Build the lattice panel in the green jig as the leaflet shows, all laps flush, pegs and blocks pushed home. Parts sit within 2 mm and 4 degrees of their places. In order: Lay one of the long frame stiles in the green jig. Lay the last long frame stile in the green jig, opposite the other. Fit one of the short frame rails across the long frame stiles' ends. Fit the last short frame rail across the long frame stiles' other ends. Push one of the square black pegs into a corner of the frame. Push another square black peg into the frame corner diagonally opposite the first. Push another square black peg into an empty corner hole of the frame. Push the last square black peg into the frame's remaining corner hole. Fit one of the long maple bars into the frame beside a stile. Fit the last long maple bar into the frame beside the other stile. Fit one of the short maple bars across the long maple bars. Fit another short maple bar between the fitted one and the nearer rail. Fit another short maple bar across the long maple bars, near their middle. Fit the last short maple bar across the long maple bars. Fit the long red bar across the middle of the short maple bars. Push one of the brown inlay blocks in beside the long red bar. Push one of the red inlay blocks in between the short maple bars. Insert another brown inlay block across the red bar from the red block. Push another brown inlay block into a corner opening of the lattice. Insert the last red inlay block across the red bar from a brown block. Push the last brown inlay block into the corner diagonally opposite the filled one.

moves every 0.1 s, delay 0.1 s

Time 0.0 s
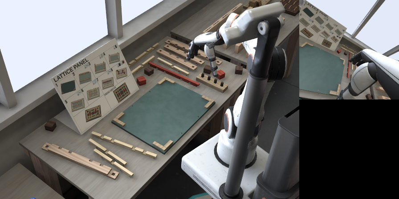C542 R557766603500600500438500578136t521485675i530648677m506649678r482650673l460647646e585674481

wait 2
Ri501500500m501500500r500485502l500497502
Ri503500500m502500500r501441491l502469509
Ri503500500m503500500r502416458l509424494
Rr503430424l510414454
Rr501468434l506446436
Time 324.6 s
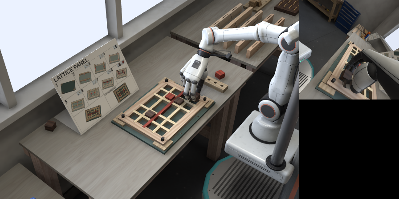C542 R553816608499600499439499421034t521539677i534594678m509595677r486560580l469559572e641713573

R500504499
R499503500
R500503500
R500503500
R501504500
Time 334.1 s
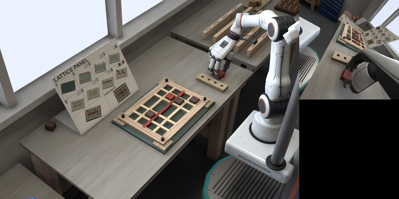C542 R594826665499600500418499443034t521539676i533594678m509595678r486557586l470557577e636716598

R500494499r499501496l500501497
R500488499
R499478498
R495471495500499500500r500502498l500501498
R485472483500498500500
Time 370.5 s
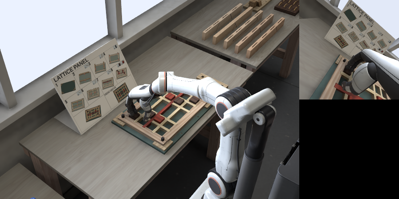C542 R485818575499600500423499564050t521531677i533602678m509602678r486558593l470555584e566713477

R501478500t500484500i500518500m500517500
R503468499t500482500i500516500m500517500
R511460496t500482500i500515500m500517500
R522458492t500482500i500515500m500517500
R532462489t500483500i500516500m500517500
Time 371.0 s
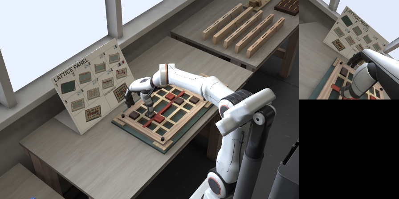C542 R487806574499600500423499564098t521507677i533627678m509626678r486558593l470555584e570713472

R538469486t501484498i500512500m500517499
R540475485t501489498
R539477485i500506499
R533481488
R526486491
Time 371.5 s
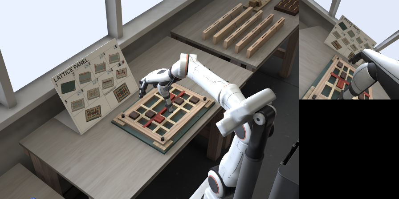C542 R506789567498600501424498564136t522485675i533646678m509648677r486558593l470555584e577715454

R517492494
R511495496
hold
R501499500
hold
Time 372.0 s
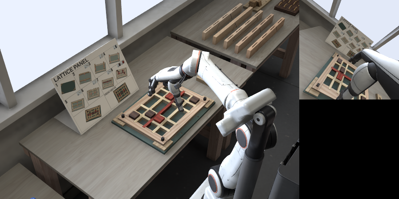C542 R515784564499600501423499564136t522484675i533647678m509649677r486558593l470555584e578716448

hold
hold
hold
hold
hold
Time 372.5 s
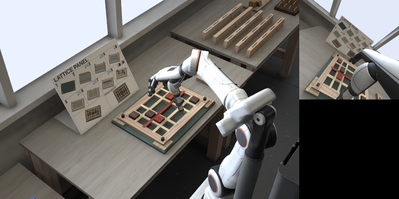C542 R515784564499600500423499564136t522484675i533647678m509649677r486558593l470555584e578716449

hold
hold
hold
hold
hold
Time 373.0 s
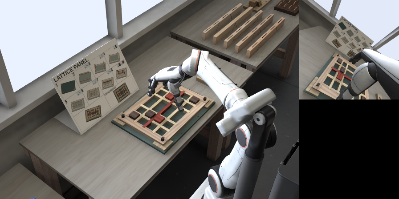C542 R515784564499600500423499564136t522484675i533647678m509649677r486558593l470555584e578716449

done
